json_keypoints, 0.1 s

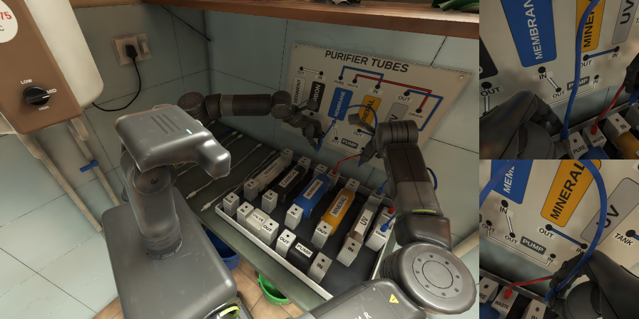R 677 -39 1107, 5 20 -98, 98 19 9, 5, tips 16 37 124, 25 59 125, 7 55 125, -10 43 56, -22 42 51. L 636 117 1087, 7 -52 -85, -99 -15 1, 2, tips 15 -35 124, 16 -59 125, 6 -45 62, -10 -44 55, -22 -42 50. Base. Camera 28 -249 1569, 43 63 -65, 82 -57 0
{"right": {"points": [670.4, -63.5, 1224.3, 664.7, -41.3, 1105.8, 689.2, -36.7, 1108.1], "thumb": [15.9, 37.3, 123.9], "index": [24.6, 59.4, 124.9], "middle": [6.8, 55.2, 124.7], "ring": [-10.2, 42.7, 56.1], "little": [-21.7, 41.6, 51.1]}, "left": {"points": [627.1, 178.8, 1189.6, 625.2, 115.1, 1087.4, 646.5, 118.4, 1087.2], "thumb": [15.0, -35.2, 123.5], "index": [16.0, -58.8, 124.7], "middle": [6.3, -44.7, 62.0], "ring": [-9.9, -43.5, 55.3], "little": [-21.7, -42.4, 50.2]}, "base": [0.0, 0.0, 0.000]}

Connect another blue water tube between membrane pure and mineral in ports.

{"right": {"points": [676.9, -76.7, 1177.0, 676.1, -55.1, 1058.5, 695.8, -51.9, 1060.6], "thumb": [16.9, 55.3, 116.9], "index": [22.6, 50.4, 121.9], "middle": [6.2, 48.3, 121.0], "ring": [-10.2, 42.7, 55.9], "little": [-21.4, 41.6, 51.2]}, "left": {"points": [638.8, 161.1, 1156.7, 639.5, 98.4, 1053.9, 659.7, 102.2, 1053.8], "thumb": [18.0, -47.2, 119.5], "index": [18.0, -47.8, 120.7], "middle": [6.3, -44.7, 61.9], "ring": [-10.0, -43.6, 55.1], "little": [-22.0, -42.6, 49.9]}}
